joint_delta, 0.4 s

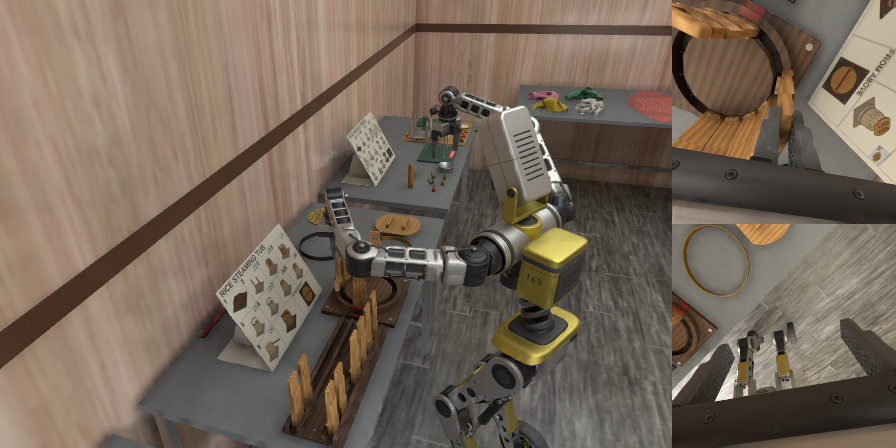R joints 135 23 -124 52 -50 106 -158, 516 -232 402, 0 0 -100, 0 -100 0, 110. L joints 95 49 -84 78 -89 101 -17, 514 314 194, -1 0 -100, 72 69 0, 10. Torso joints 388. Base. Camera -597 1200 1117, 68 -54 -50, -64 -77 -4

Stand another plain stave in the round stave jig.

R500500500500500500500500 L494466500485496491519490
